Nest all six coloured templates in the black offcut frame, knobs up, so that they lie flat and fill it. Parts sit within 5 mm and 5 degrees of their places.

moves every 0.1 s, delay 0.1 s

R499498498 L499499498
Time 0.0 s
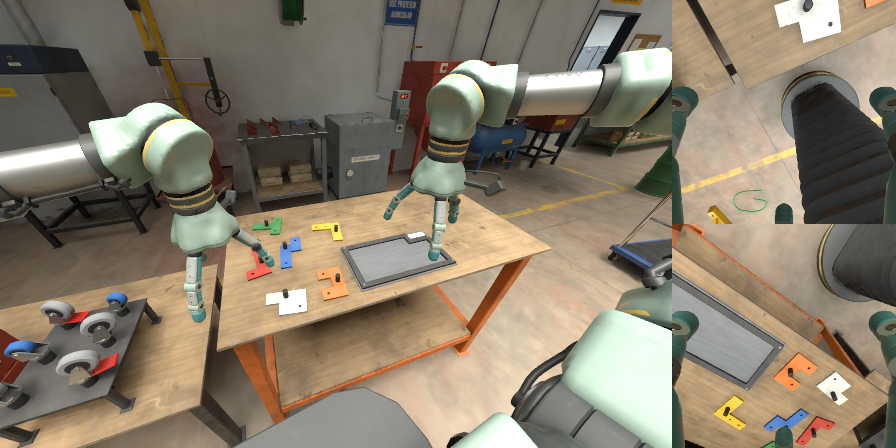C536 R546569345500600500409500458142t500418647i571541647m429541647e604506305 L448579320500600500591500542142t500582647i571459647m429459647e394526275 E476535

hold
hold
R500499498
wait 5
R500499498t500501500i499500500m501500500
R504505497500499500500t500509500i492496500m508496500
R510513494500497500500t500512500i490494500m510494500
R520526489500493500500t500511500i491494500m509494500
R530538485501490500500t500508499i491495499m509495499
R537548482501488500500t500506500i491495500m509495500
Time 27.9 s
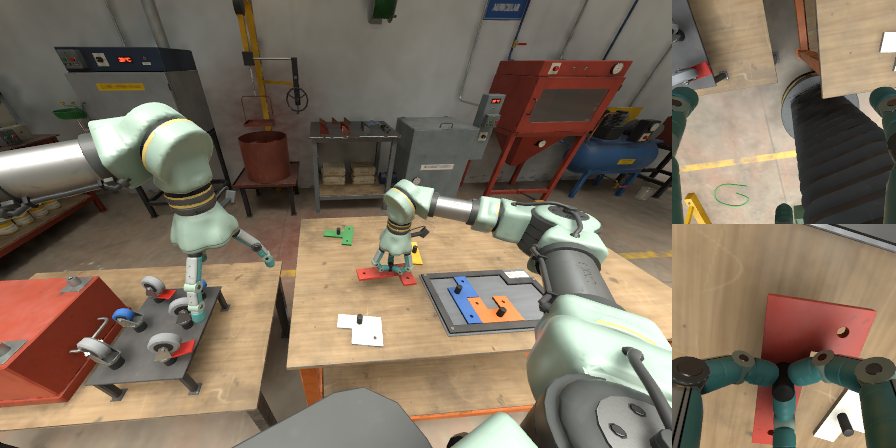C536 R543624366500600499490500401010t500487632i511506632m489507632e601561327 L448579320500600500591500542142t500582647i571459647m429459647e394526274 E476535

R560498485499438500500
R560500485498438500500
R559506484498440500500
R553516486499445500500
R544524488499454500500
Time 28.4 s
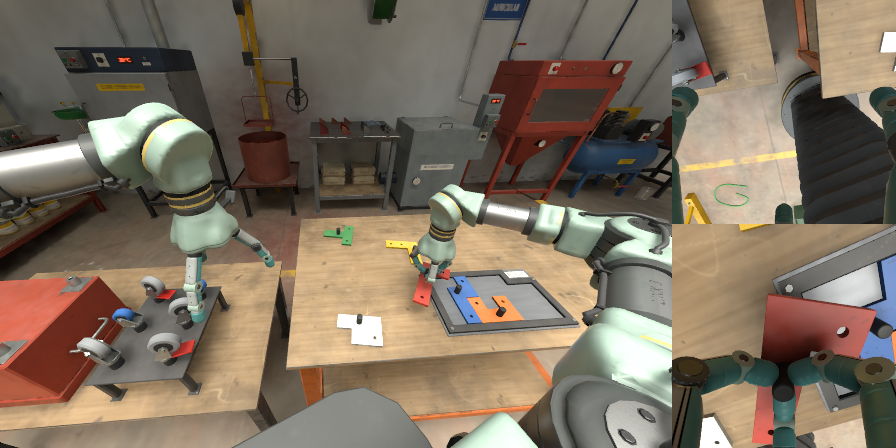C536 R569626361501600499573498432010t500487632i511506632m489507632e618558312 L448579320500600500591500542142t500582647i571459647m429459647e394526274 E476535

R530524492499468500500t500517488i477487477m523486477
R516519495500482500500
R506510497
hold
hold
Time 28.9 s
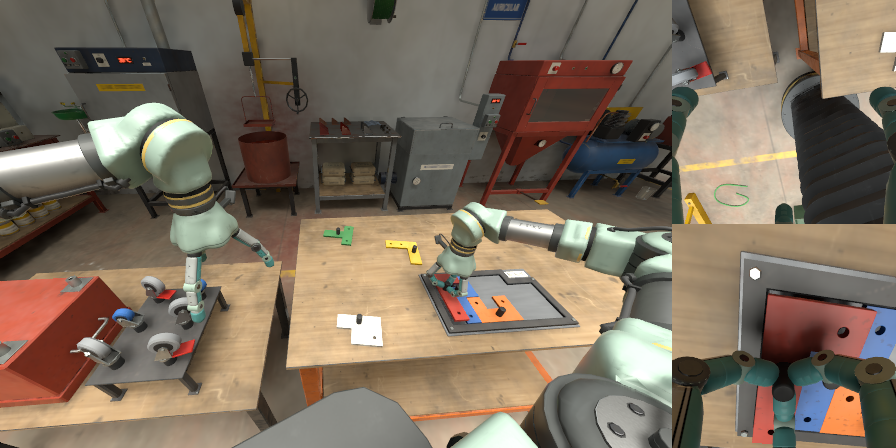C536 R581636358501600498596498471010t500487632i511506632m489507632e623559305 L447579320500600500591500542142t500582647i571459647m429459647e394526274 E476535

hold
R499497499500500499500
R499499499
R498500499
R499502499
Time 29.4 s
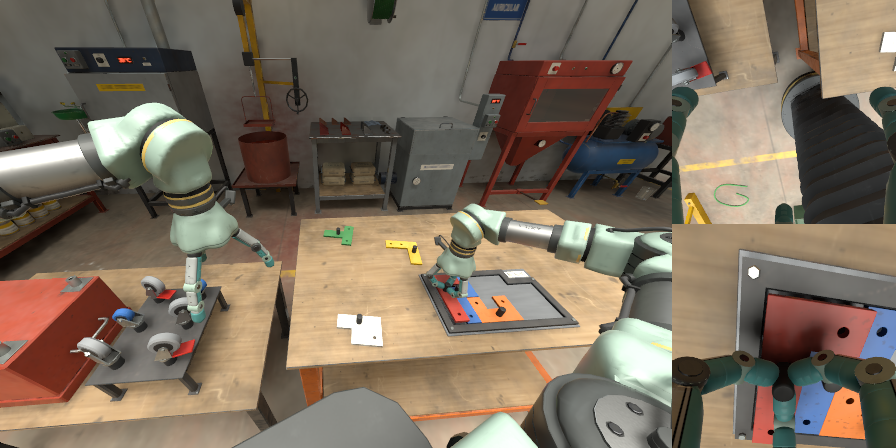C536 R582636358502600498596497471010t500487632i511506632m489507632e623559305 L448579320500600500591500542142t500582647i571459647m429459647e394526274 E476535

R499502499
R499503498
R499503498
R499503498
R500501499
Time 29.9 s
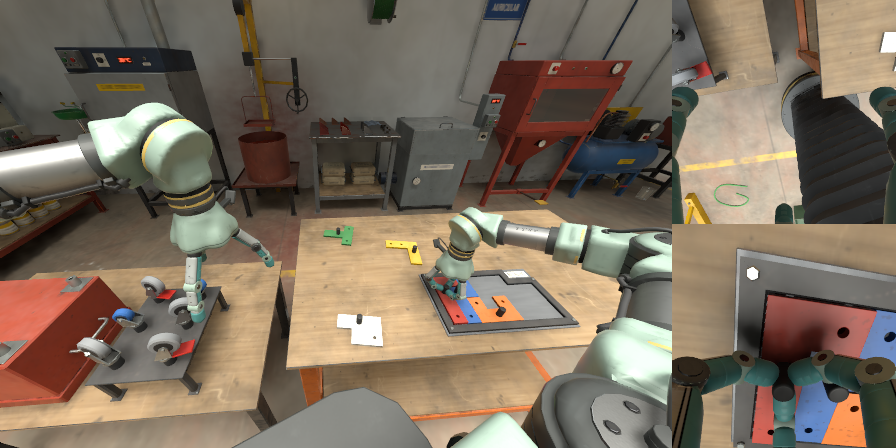C536 R581639358502600498596497472010t500487632i511506632m489507632e622559306 L448579320500600500591500542142t500582647i571459647m429459647e394526274 E476535

hold
hold
hold
R499498498t500509495i487492490m513492490
Rt500501500i499500500m501500500
Rt500498500i501501500m499501500
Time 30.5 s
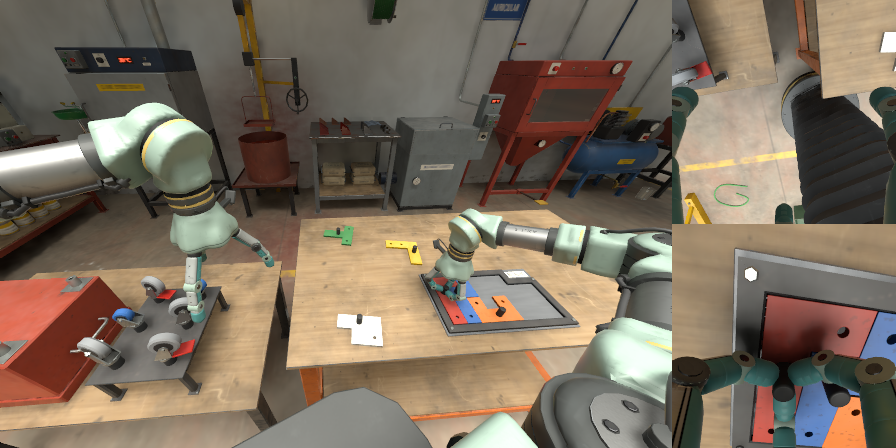C536 R582640358502600498596498471010t500487632i511506632m489507632e622559306 L448579320500600500591500542142t500582647i571459647m429459647e394526274 E476535

Rt500497500i502501500m498501500
R500497499t500496499i503502499m497501499
R500493499t500493500i507504500m493503500
R500482499i507504500m494503500
R498471498500501500500i504503500
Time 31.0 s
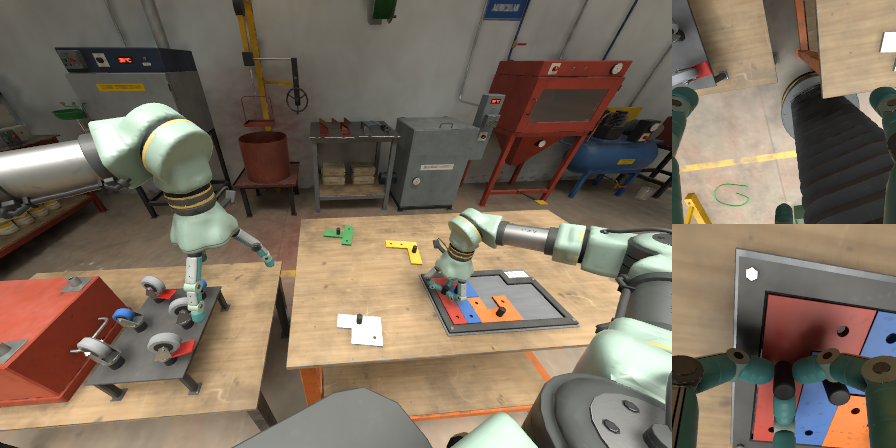C536 R582639358502600498596497472020t500481632i515509632m485509632e622559306 L448579320500600500591500542142t500582647i571459647m429459647e394526275 E476535

R492469495500506500500
R482473492500514500500
R465484487500528499500
R449492482501540499500
R438497478501549500500
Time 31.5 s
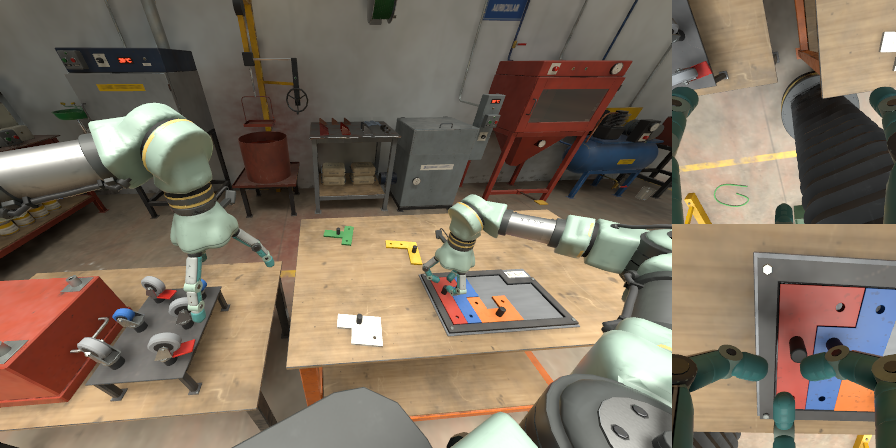C536 R576629357502600498590498457029t500478632i519511632m481511633e622558306 L448579320500600500591500542142t500582647i571459647m429459647e394526275 E476535

R435498476502553500500
R434498475502554500500
R434499476501555500500
R433499475501555501500e458512538
R432499475501556501500e454514538
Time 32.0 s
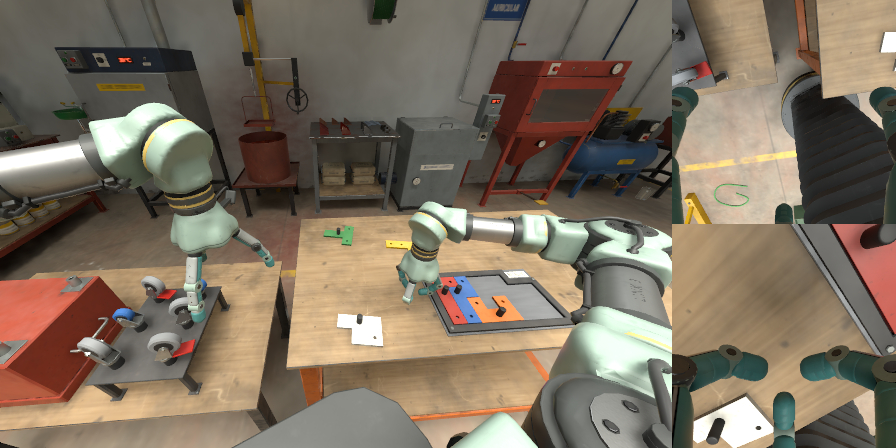C536 R549628347502600499536499407029t500478632i519511632m481511633e612562318 L448579320500600500591500542142t500582647i571459647m429459647e394526275 E476535

R432502475501556501500e448518537
R435505476501554501500e445526533
R446509480501545501500
R461510485500533501500
R478507491500519501500
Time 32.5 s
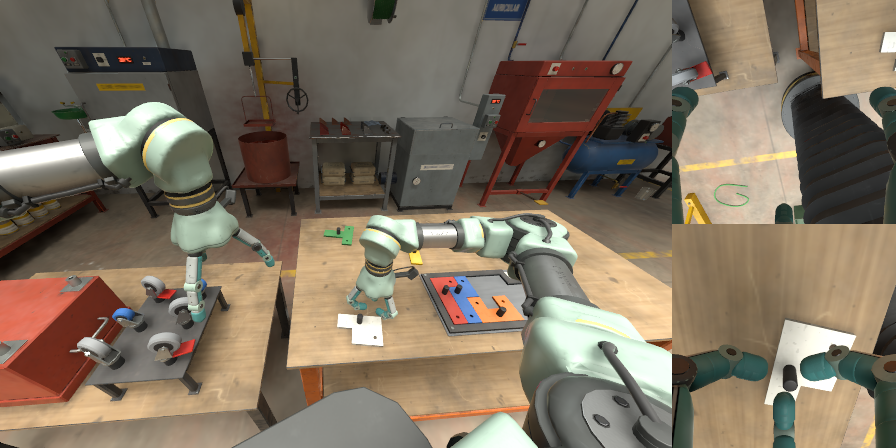C536 R521630337501600500458500409029t500478632i519511632m481511633e591570333 L448579320500600500591500542142t500582647i571459647m429459647e395526275 E476535

R490503495500509500500
hold
hold
R500499499
hold
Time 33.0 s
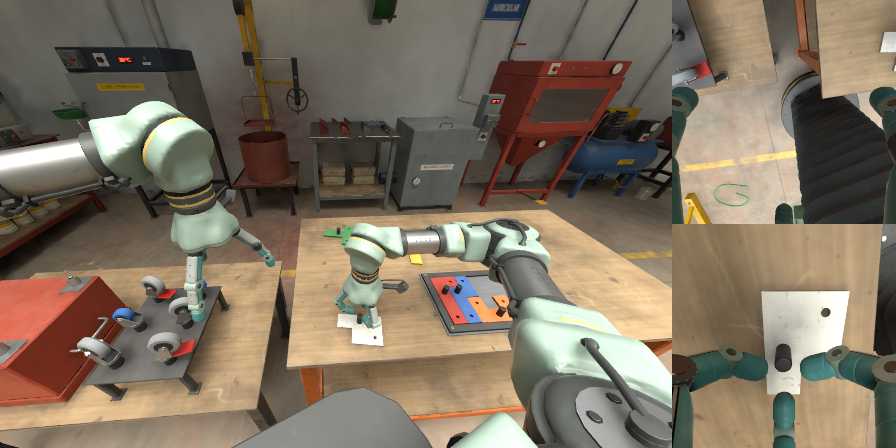C536 R516632335500600500443500418029t500478632i519511632m481511633e585573335 L448579320500600500591500542142t500582647i571459647m429459647e395526275 E476535

hold
hold
R500500499
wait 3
R499506499t500503500i498499500m502499500
R499513498t500505500i496497500m504497500
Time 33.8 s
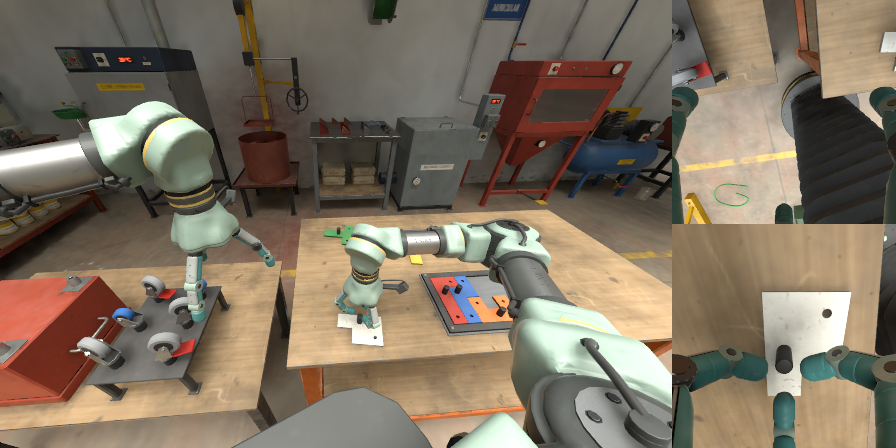C536 R516633335500600500443500418029t500478632i519511632m481511633e586574335 L448579320500600500591500542142t500582647i571459647m429459647e395526275 E476535

R499519498m504497500
R500519498t500504500i496497500m504497500
R500513499t500503501i496498500m505498500
R500507499t500503501i496498500m505498500
Rt500504500i496498500m505498500
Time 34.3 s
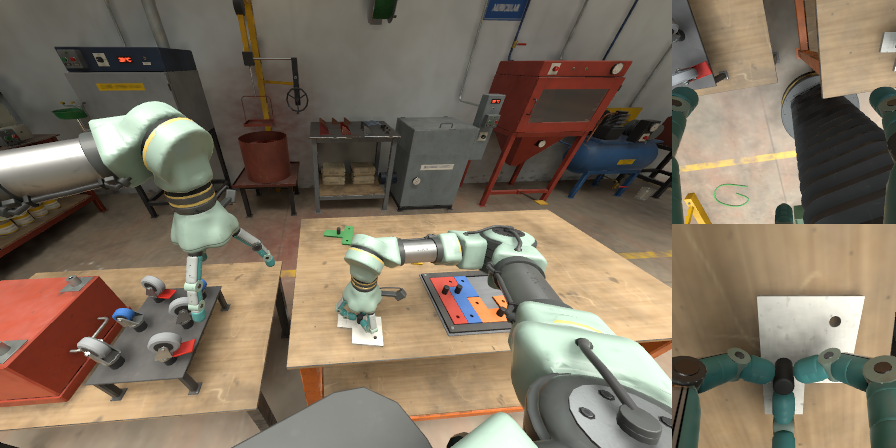C536 R516640335500600500443500417016t500484632i514508633m486508633e586577334 L448579320500600500591500542142t500582647i571459647m429459647e395526275 E476535

Rt500505500i499500500m500500499
Rt500503498i495497497m505497496
Rt500510492i486492488m515491488
Rt500516486i478487479m523487479
Rt500513489i481489483m519489483
Rt500511491i483490486m518490485
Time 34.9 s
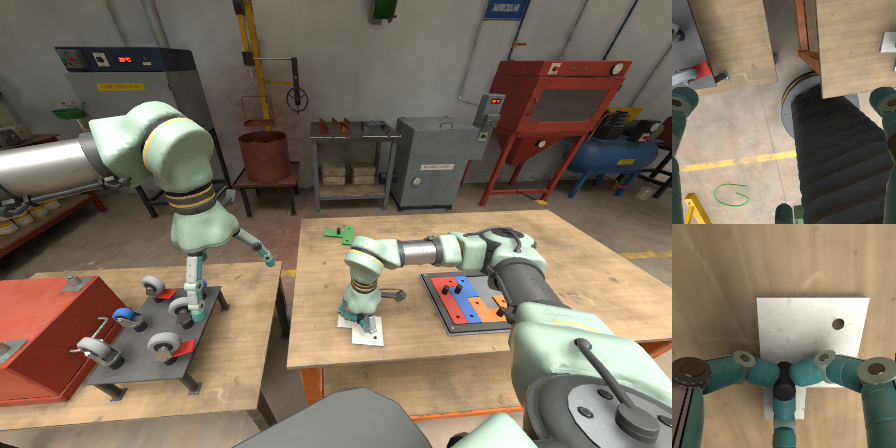C536 R516640335500600500443500418010t500487632i512506632m489506632e586578334 L448579320500600500591500542142t500582647i571459647m429459647e395526275 E476535

hold
Rm518490486
hold
hold
hold
R499497498
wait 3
R500490499
R501480499
R509466500500503500500
R520457501500506500500
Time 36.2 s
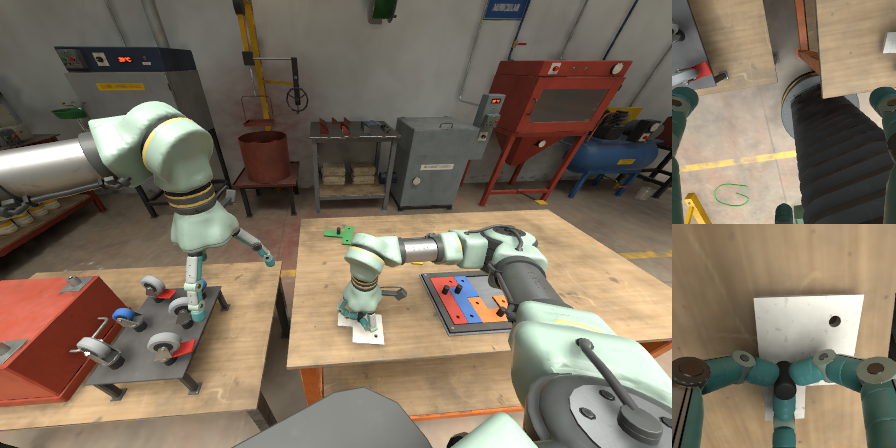C536 R516637335500600500443500418010t500487632i512506632m489507632e586577334 L448579320500600500591500542142t500582647i571459647m429459647e395526274 E476535

R541458504500512500500t500514490i480490483m520489483
R559468506500518501500t500516488i478489480m521488480
R574482508499522500500t500517486i476488477m523487477
R580492509499524500500
R582496509499524500500
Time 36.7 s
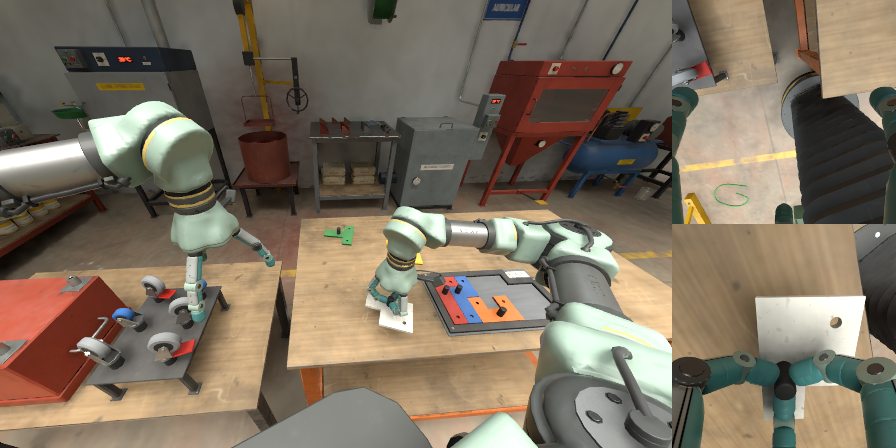C536 R538624338499600500426499432010t500487632i512507632m489507632e604567325 L448579320500600500591500542142t500582647i571459647m429459647e395526275 E476535

R582497509499525500500
R582497509499525500500
R582497509499525499500
R582496509500524499500
R582496509500524499500
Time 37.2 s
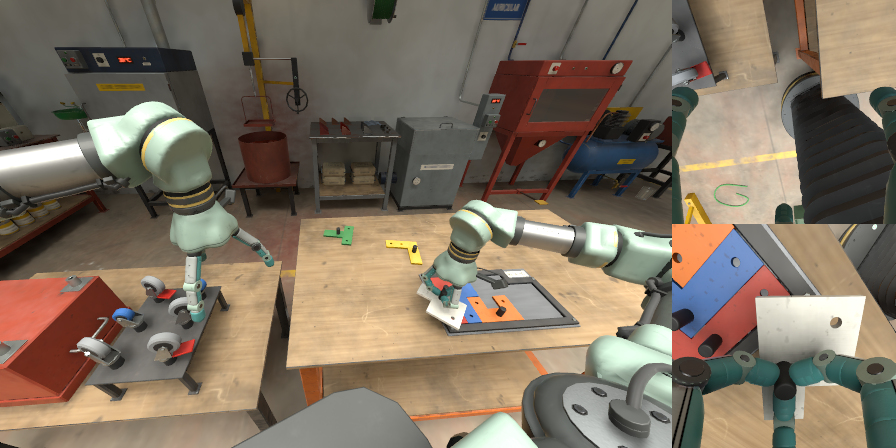C536 R573624343499600499407498464010t500487632i512507632m489507632e626557300 L448579320500600500591500542142t500582647i571459647m429459647e394526274 E476535

R583496509500525500500
R583497509499525500500e511489473
R582497509499525500500
R581497509499524500500
R582500509499525499500
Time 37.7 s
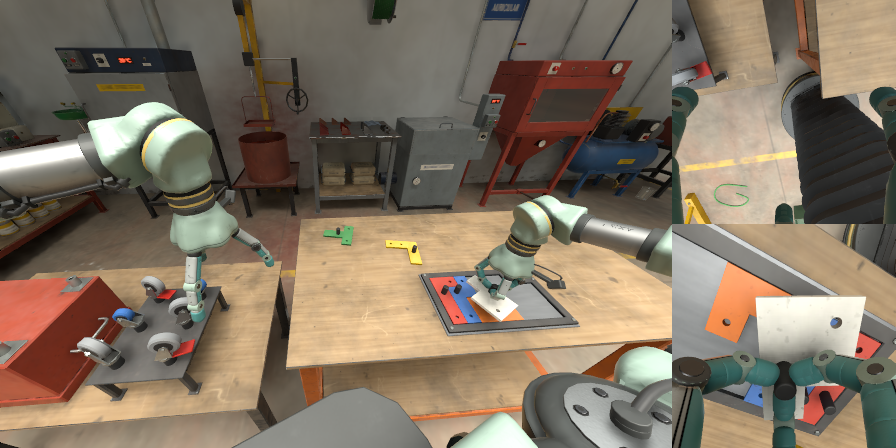C536 R609624348497600498400497501010t500487632i512507632m489507632e633550284 L447579320500600500591500542142t500582647i571459647m429459647e394526275 E476535

R582505509499525499500
R580515509499524499500
R574523508499522500500
R559524505500518499500
R542518503500513499500
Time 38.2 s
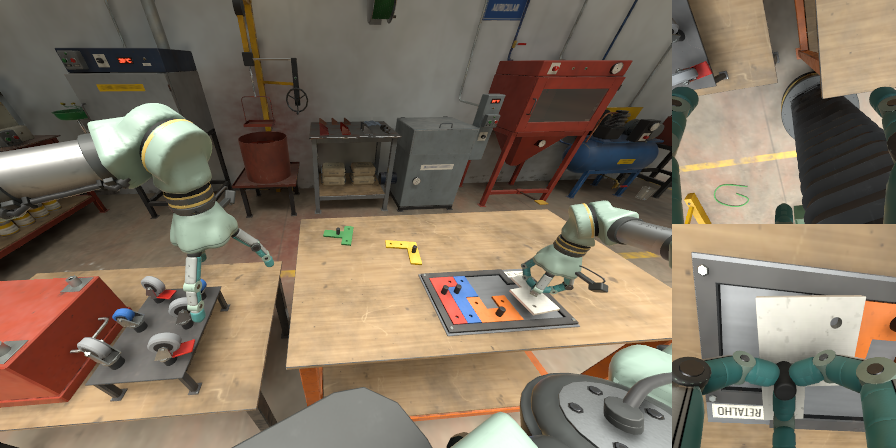C536 R643631353496600497407498536010t500487632i512507632m489507632e632551286 L447579320500600500591500542142t500582647i571459647m429459647e393526275 E476535

R522509501
hold
hold
hold
hold
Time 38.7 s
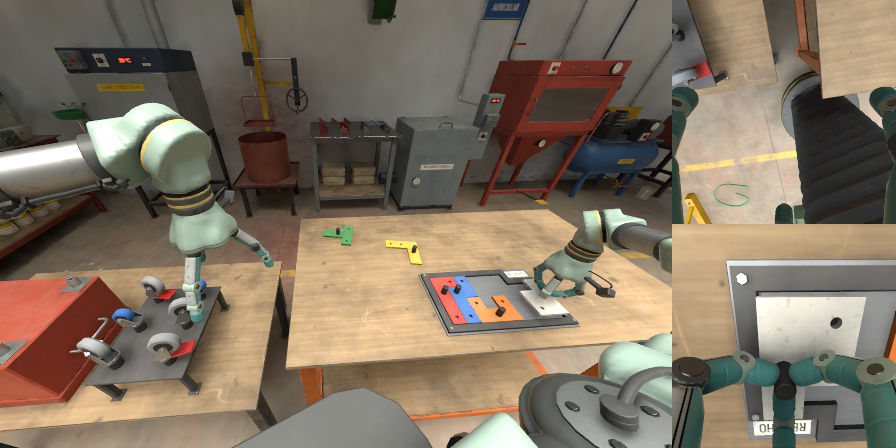C536 R652635354497600498410498543010t500487632i512507632m489507632e630554291 L447579320500600500591500542142t500582647i571459647m429459647e393526274 E476535

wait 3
R498497498
R498497498
hold
hold
R499498498500500501500m524488477
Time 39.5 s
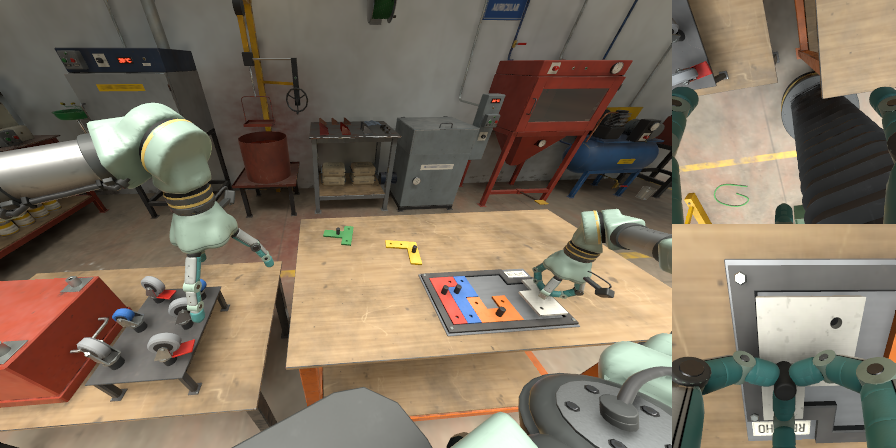C536 R651635354497600498410499543010t500487632i511507632m489507632e630554291 L447579320500600500591500542142t500582647i571459647m429459647e393526274 E476535

R499499499500500502500
R499501498
R499502498
R499503498
R499503498
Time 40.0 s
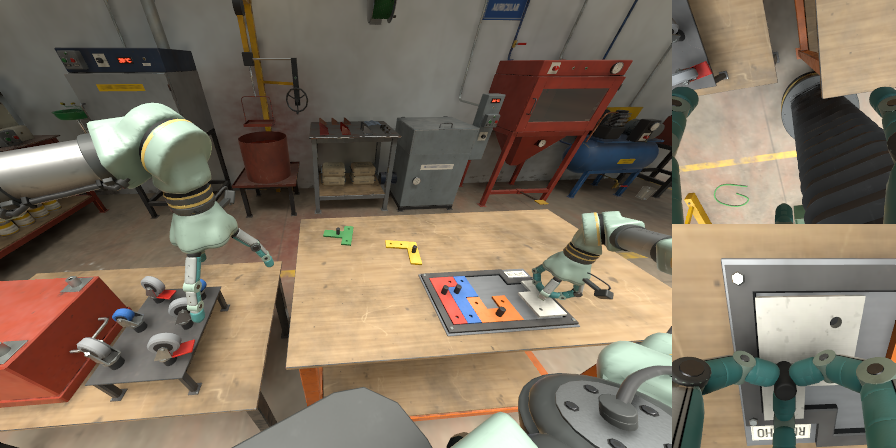C536 R651637354496600498410497543010t500487632i512507632m489507632e630555292 L447579320500600500591500542142t500582647i571459647m429459647e393526274 E476535

R499503498
R499502498
R499501498
hold
hold
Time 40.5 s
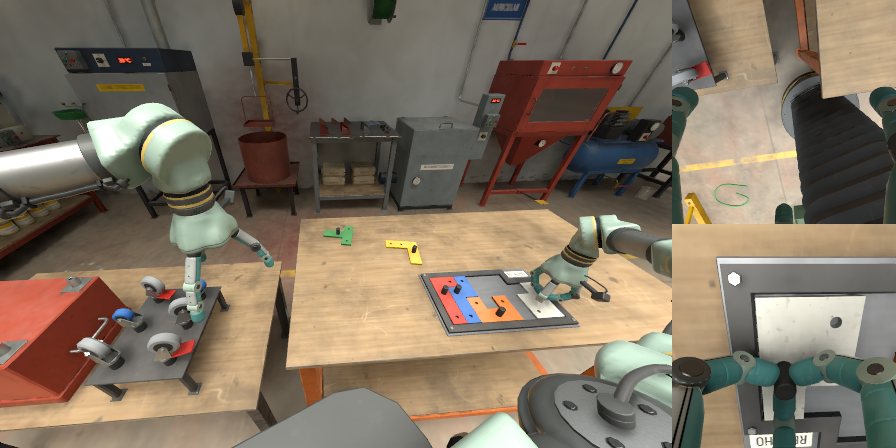C536 R651639354496600498410497543010t500487632i512507632m489507632e630556293 L447579320500600500591500542142t500582647i571459647m429459647e393526274 E476535

hold
R499498498t500509494i486493489m514493490
Rt500499500i499500500m501500500
Rt500498500i501501500m499501500
Rt500497500i502501500m498501500
R500497499t500497500i503502500m497502500
R500493499t500493500i507504500m493504500
R499481499t500491500i508505500m491505500
R498470499
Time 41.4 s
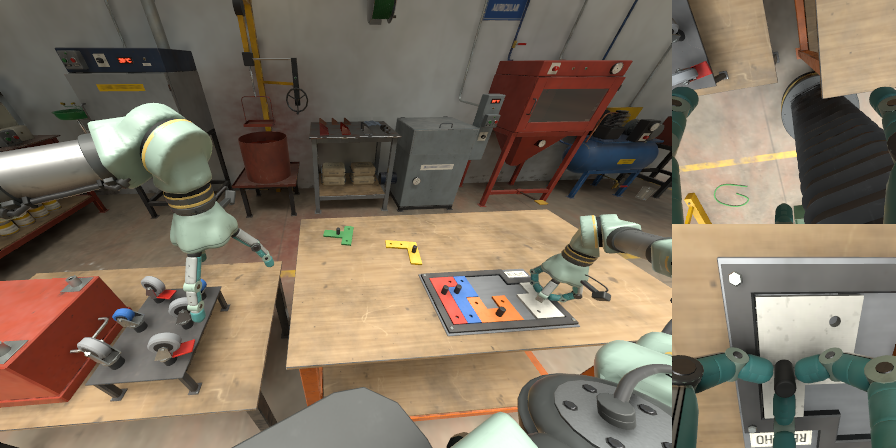C536 R652638354495600498410497543023t500480632i517510633m483510633e630556293 L447579320500600500591500542142t500582647i571459647m429459647e394526275 E476535

R492468503500499500500m496502500
R484475509500498500500
R468485521501496499500
R455493531501494499500
R444497539501493499500
